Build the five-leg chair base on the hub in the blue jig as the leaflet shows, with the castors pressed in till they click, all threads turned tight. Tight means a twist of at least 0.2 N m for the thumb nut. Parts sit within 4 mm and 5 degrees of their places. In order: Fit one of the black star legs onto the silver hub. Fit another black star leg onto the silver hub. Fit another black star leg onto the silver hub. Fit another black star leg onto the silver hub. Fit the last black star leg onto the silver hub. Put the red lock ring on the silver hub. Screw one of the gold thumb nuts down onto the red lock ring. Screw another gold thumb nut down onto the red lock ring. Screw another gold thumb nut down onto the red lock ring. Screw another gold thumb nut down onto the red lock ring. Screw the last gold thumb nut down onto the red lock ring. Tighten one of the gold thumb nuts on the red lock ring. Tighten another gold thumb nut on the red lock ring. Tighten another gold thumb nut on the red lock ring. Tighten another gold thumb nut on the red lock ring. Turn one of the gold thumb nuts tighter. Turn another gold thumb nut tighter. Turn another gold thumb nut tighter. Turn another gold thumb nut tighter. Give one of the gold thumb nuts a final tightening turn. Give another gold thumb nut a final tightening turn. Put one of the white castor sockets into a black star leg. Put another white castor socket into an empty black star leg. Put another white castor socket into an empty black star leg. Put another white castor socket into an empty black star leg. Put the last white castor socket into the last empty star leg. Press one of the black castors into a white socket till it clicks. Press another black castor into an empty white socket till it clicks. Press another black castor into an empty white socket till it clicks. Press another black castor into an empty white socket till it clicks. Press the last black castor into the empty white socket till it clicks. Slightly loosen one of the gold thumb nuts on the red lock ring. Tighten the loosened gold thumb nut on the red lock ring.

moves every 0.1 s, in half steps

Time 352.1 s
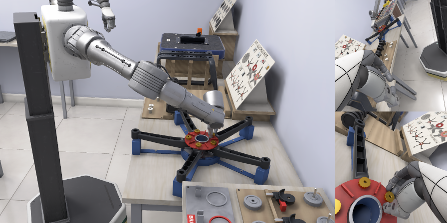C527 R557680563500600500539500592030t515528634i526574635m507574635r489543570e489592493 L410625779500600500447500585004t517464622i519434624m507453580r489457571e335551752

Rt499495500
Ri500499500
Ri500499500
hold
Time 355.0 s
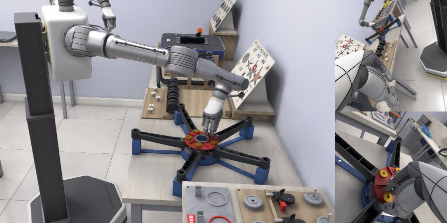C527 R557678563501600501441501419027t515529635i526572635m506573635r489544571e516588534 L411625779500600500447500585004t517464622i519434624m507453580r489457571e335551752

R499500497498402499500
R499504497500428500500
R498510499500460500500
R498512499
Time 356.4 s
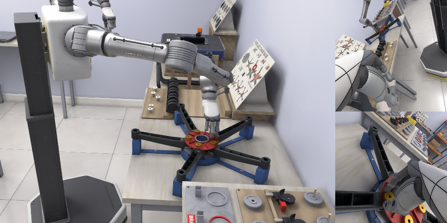C527 R557680563500600500504500400020t516533635i526568636m507570635r489544571e515583530 L411625779500600500447500585004t517464622i519434624m507453580r489457571e335551752

Rt502517494i498491497m499490497r500500497
Rt502523491i498488495m499488495
R497502496500502500500t502522492i498488496r500500497
R497502496500514500500t502522492r500500497
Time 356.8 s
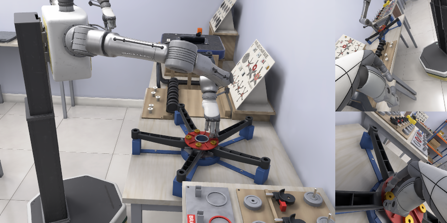C527 R557680563500600500502500400016t516535634i526566635m506569635r489544568e515583530 L411625779500600500447500585004t517464622i519434624m507453580r489457571e335551752

R497502496500530500500t502522492r500500497
R497502496500536500500t502522492r500500497
R497502496500538500500t502522492r500501497
R499502497500538500500t502522492r500501497
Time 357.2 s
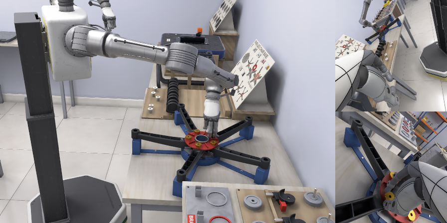C527 R557680563500600500477500403015t516535634i527565635m506568635r489544564e516586532 L411625779500600500447500585004t517464622i519434624m507453580r489457571e335551752

R497502496500538500500t502522492r500501497
R497502496500538500500t502522492
R497502496502538501500t502522492m500490497r500501498
R497502496502538501500t502522492
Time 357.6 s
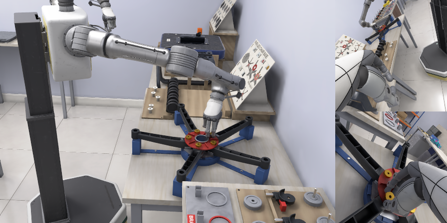C527 R557680563500600500452499412015t516535634i526565635m507568635r489545561e516590534 L411625779500600500447500585004t517464622i519434624m507453580r489457571e335551752

R497502496501538498500t502522492r500502499
R496502498501538498500t501522492
R497502496501540498500t501523492
R497502496501540498500t501523492
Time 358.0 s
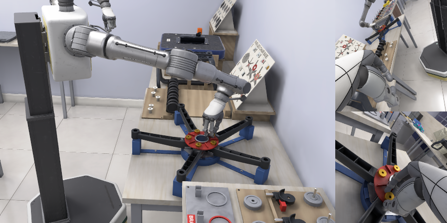C527 R557680563500600499430499429015t516535634i526565635m507568635r489547560e516593535 L411625779500600500447500585004t517464622i519434624m507453580r489457571e335551752

R496502498501536498500t501523492
R496502498503522499500t501523492
Rt501523492
R496502498500504500500t501523492
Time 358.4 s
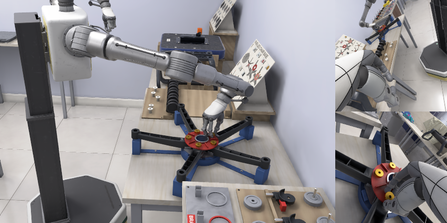C527 R557680563500600500421500439015t516535634i527565635m507568635r489547560e516595535 L411625779500600500447500585004t517464622i519434624m507453580r489457571e335551752

Rt501523492
Rt501523492
R496502498501502498500t501523492
R497502496501516498500t501523492
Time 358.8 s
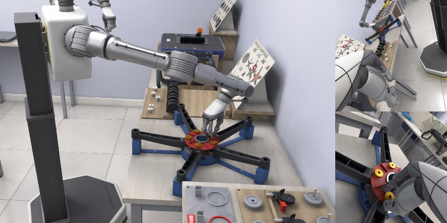C527 R557680563500600499420500440015t516535634i527565635m507568635r489547560e516595535 L411625779500600500447500585004t517464622i519434624m507453580r489457571e335551752

R497502496500530500500t501523492
R496502498500538500500t501523492
R497502496501540498500t501523492m500490496
R497502496503538499500t501523492
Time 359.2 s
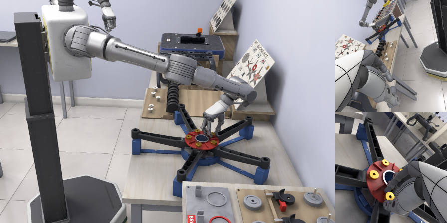C527 R557680563500600499407500464015t516535634i527565635m507568635r489547560e516597535 L411625779500600500447500585004t517464622i519434624m507453580r489457571e335551752

R497502496500538500500t501523492
R497502496500540500500t501523492
R498502499500540500500t501523492
R496502498501540498500t501523492
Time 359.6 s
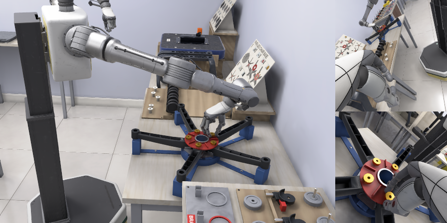C527 R557680563500600499400500491015t516535634i527565635m507568635r489547560e515600533 L411625779500600500447500585004t517464622i519434624m507453580r489457571e335551752

R496502498501540498500t501523492
R496502498502538501500t501523492i497491497
R498502499502538501500t501523492
R498502499500540500500t501523492
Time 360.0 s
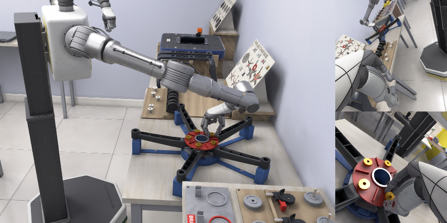C527 R557680562499600500402499518016t516534634i526565635m507568635r489547560e513602529 L411625779500600500447500585004t517464622i519434624m507453580r489457571e335551752

R498500499501540498500t501523492
R496502498501540498500t501524492
R496502498500540500500t502524491
R496502498499542502500t503525491e487502477
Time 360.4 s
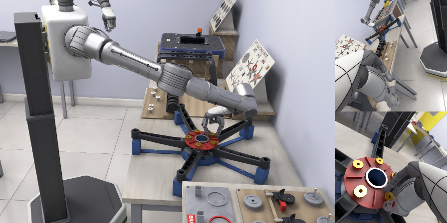C527 R557680563500600500408500540018t515532635i527565635m507567635r489547560e510603524 L411625779500600500447500585004t517464622i519434624m507453580r489457571e335551752

R497502496499544502500t503526491
R497502494500544500500t503527491
R496502491500540500500t503527491
R494502490499528502500t503528490
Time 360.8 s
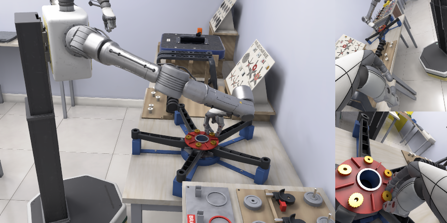C527 R558680564500600500424500565017t515530635i527568635m507560632r489547560e507602518 L411625779500600500447500584004t517464622i519434624m507453580r489457571e335551752

Rt503528491
Rt503528490
Rt503527491
Rt503527491m500499500
Rt502521494i498492498m500503501r500499502
Rt501508497i498499499m500509502r500497507
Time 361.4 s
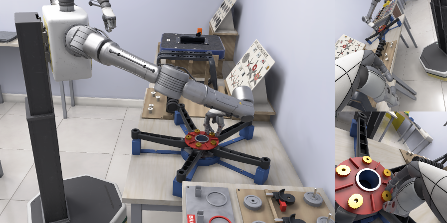C527 R558680564500600501425500566017t515530635i527568636m507559632r489547561e507603517 L411625779500600500447500585004t517464622i519434624m507453580r489457571e335551752

Rt500500499i499504500m500512503r500499507
Rt500499499i499504500m500510503r500497508
Ri499504500r500499505
Ri500503500
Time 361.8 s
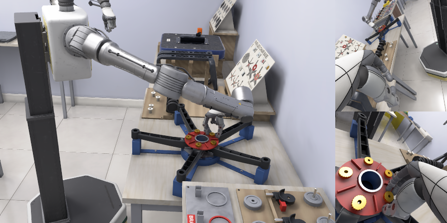C527 R557680562500600500426500567031t514524635i525571635m507571635r489543570e506602516 L411625779500600500447500585004t517464622i519434624m507453580r489457571e335551752

Rt501506498i500503500
Rt501507498
Rt502509498m500501500
Rt501508499m501500500
Rt501513498i500497500m500496499r500500499
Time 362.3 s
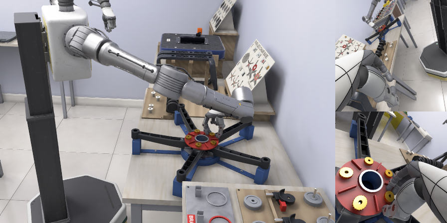C527 R557680562500600500426500567032t514524634i525573635m507572635r489544571e506603517 L411625779500600500447500585004t517464622i519434624m507453580r489457571e335551752

Rt502521495i499493498m500492497r500500497
R495498497t502524494i499491498m499491497
R492480498500498500500t502519496i500496499m499495498r500500497
R488462498500490500500t501504500i501504501m500504501r500500503
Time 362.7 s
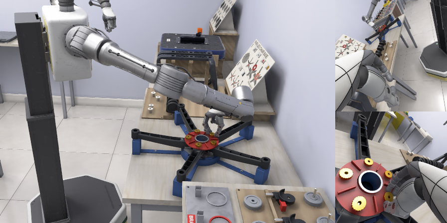C527 R557678562500600499425500566017t516535633i525568634m506568634r489544568e506602516 L412625779500600500447500585004t517464622i519434624m507453580r489457571e335551752

R471462491500462500500i501506501m500507501
R452478487500430500500t498491502m501507502
R444492485499410502500i500502501m500502501
R443496483499406502500
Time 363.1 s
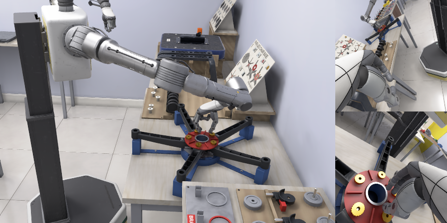C527 R547674560501600500402501519030t515528634i526574636m507574636r489544571e507596516 L411625779500600500447500585004t517464622i519434624m507453580r489457571e335551752

R442498482499404502500
R439498482499404502500i500499500
R442498484499408502500
R449500485498418504500
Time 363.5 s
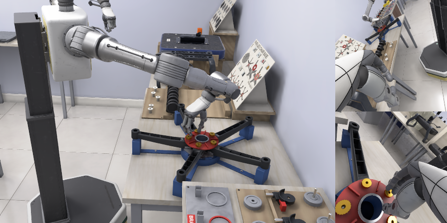C527 R535674556501600501412501452030t515528634i526574636m507574636r489544571e507591514 L411625779500600500447500585004t517464622i519434624m507453580r489457571e335551752

R460512489498438504500
R474524493499460502500
R487530495499480502500
R495528497e507510513
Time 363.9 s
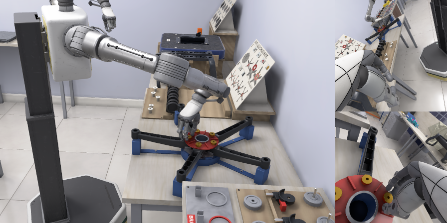C527 R530680555500600500427500431029t515528634i526574636m507574636r489544571e507590514 L411625779500600500447500585004t517464622i519434624m507453580r489457571e335551752

R499516497
hold
hold
hold
R500504500500502500500t500501500i500497500m500498500
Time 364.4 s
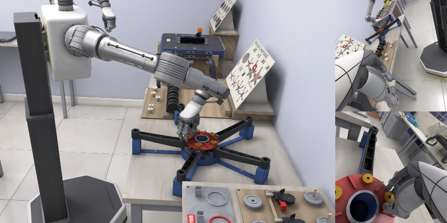C527 R531680555500600500427500432028t515529634i526574636m507574636r489544571e507591515 L411625779500600500447500585004t517464622i519434624m507453580r489457571e335551752

R500502500500504500500t501504500i500493500m500494500
R500502500500506500500
R500504500501508498500t501504500i499492499m500494499
R498504499501514498500t500501500i499492499m500494499
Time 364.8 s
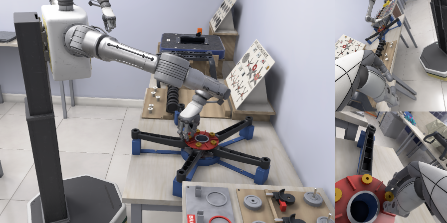C527 R531680555500600499424500435020t515532634i526568636m507568636r489544571e507591515 L411625779500600500447500585004t517464622i519434624m507453580r489457571e335551752

R498504499500520500500t500504499i499495499m500497499
R501504498502534501500t501513496i499493497m500494497r500500497
R501504498503552499500t502522492i498490496m500491495
R501502498501574498500t502523492i498489496m499490495r500500497
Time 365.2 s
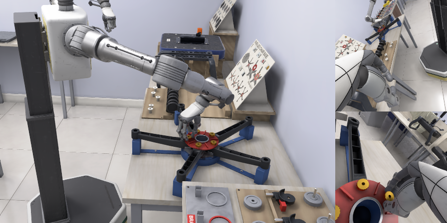C527 R531680555500600499408500462017t516534634i526567635m507567635r489544569e506592513 L411625779500600500447500585004t517464622i519434624m507453580r489457571e335551752

R499502497500594500500t502522493m499489496r500500497
R499502497503602499500t502521493i497488496r500500497
R499502497503604499500t502521493m500490496r500500497
R497502496503604499500t502521493r500500497
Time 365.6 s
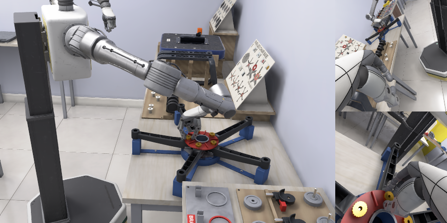C527 R531680555500600499406500534017t516534634i526567635m507566635r489544565e499594504 L411625779500600500447500585004t517464622i519434624m507453580r489457571e335551752

R497502496503602499500t502521493r500501497
R497502496503604499500t502521493r500501497e446478441
R497502496503602499500t502521493r500501497
R497502496503594499500t501521493r500501498
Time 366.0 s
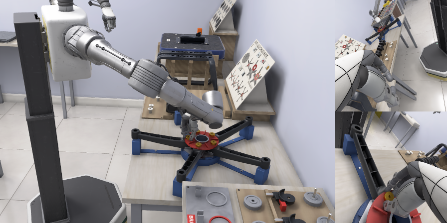C527 R530680555500600499453501588017t516533634i527568636m507566635r489545561e488590492 L411625779500600500447500585004t517464622i519434624m507453580r489457571e335551752

R499502497503582499500t501522493
R501502498503566499500t501522493r500502499
R501502498501554498500t502522493
R503502499501544498500t501520493
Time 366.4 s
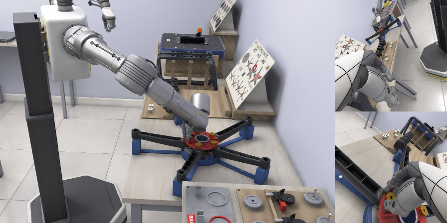C527 R529680555499600499496501600016t516535634i528566635m506568635r489547560e480585485 L411625779500600500447500585004t517464622i519434624m507453580r489457571e336551752

R507502499501534498500t501519493
R508502498501520498500t501519493
Rt501519493
Rt501519493
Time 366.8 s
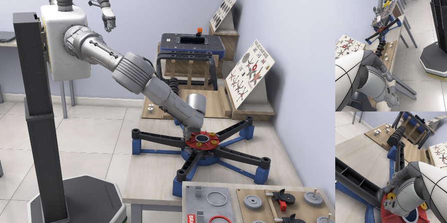C527 R529680555499600500506500600015t516535633i528565635m506569635r489547560e478583484 L411625779500600500447500585004t517464622i519434624m507453580r489457571e336551752

R508502498501504498500t501519493
Rt501519493
Rt501519493
Rt501514495i497492497m500491497
Rt500505499i499497499m500497499
Rt500499500i500501500m500501500
hold
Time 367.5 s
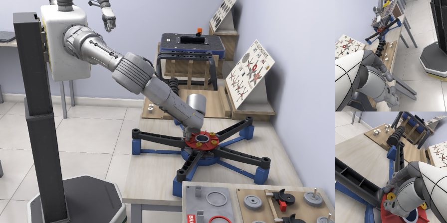C527 R529680555499600500507500600016t516535633i529565635m506570635r489547560e478583484 L411625779500600500447500585004t517464622i519434624m507453580r489457571e336551752

Rt500499500i499502500m500501500
Rt500499500m500501500
Rt500497500i499503500m500503500
Rm500504501
Rt499496501i498502500m500504501
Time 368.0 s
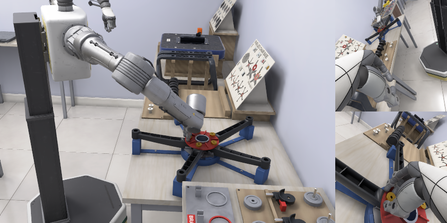C527 R530681555499600500507500600020t516533633i529569636m507570634r489547560e478583484 L411625779500600500447500585004t517464622i519434624m507453580r489457571e336551752

Rt499496500
Ri498500499m499505501
Ri498499499
hold
Rt499496502i496499500m500504502r500496511
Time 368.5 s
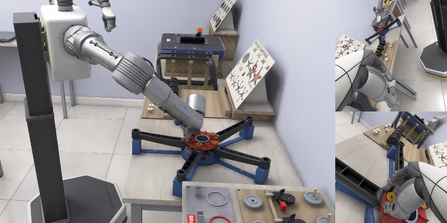C527 R530681555499600500507500600024t515531633i529571635m506571634r489547560e478583484 L411625779500600500447500585004t517464622i519434624m507453580r489457571e336551752

Rt500503500i496496499m500500501r500497510
R507498499t500506499i497494499m500498500r500499506
R507480499501500498500t500504499i498496499m501499500r500500501
R511462497501490498500t499499501i498499500m501501501r500500501
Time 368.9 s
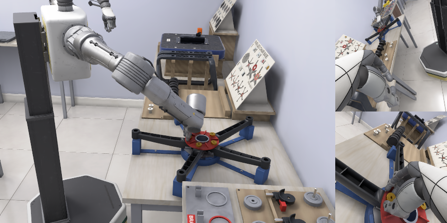C527 R530679555499600500506500600020t516533633i527569635m506570635r489544569e478582484 L411625779500600500447500585004t517464622i519434624m507453580r489457571e336551752

R514464496500458500500t499495502i499504501m500503501r500499503
R518480492500426500500i500505501
R523492492500408500500i500503500m500502500r500500501
R525498491499402502500t500498500
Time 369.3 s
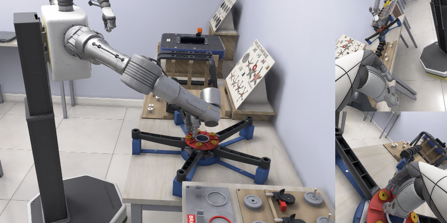C527 R534674554500600501460500592028t515529635i526573636m506573635r489543572e485587489 L411625779500600500447500585004t517464622i519434624m507453580r489457571e335551752

R525498491497402501500
R525498491497400501500
R524498493497400501500
R524498493497400501500e561508577
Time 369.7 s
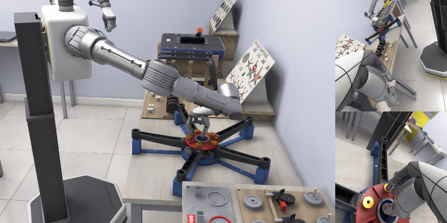C527 R540675552500600501409500542030t515528634i526573635m507574635r489543571e499593503 L411625779500600500447500585004t517464622i519434624m507453580r489457571e335551752

R525496491496400500500e555496574
R525496491496402500500e543492563
R524498493498400499500e536486554
R524498490498400499500
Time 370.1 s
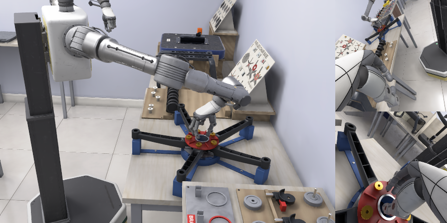C527 R545675550500600501405501469030t515528634i526573635m507574635r489543571e507591515 L411625779500600500447500585004t517464622i519434624m507453580r489457571e335551752

R524498490496402498500
R524500490496402498500
R525498491498400499500
R525498491498400499500
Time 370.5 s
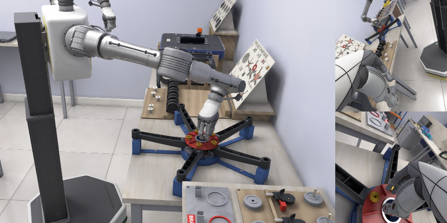C527 R551674548500600501449501414030t515528634i526573635m507574635r489543571e510586518 L411625779500600500447500585004t517464622i519434624m507453580r489457571e335551752

R524498490498404499500
R521500491498412499500
R516510493498430499500
R510522494498450499500
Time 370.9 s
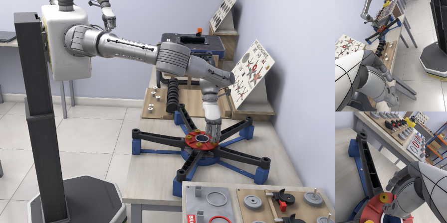C527 R556675546500600500510500401030t515528634i526573635m507574635r489543571e507581514 L411625779500600500447500585004t517464622i519434624m507453580r489457571e335551752

R505530496501474498500
R501528498
R498516499
R498504499500500500500
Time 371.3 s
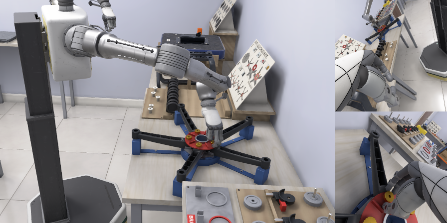C527 R557680546500600500522500402028t515529634i526573635m507574635r489543571e507582514 L411625779500600500447500585004t517464622i519434624m507453580r489457571e335551752

R498502499
hold
Rt500501500i500498500m500498500
R500502500500502500500t501504500i500495500m500495500
R501502498500504500500
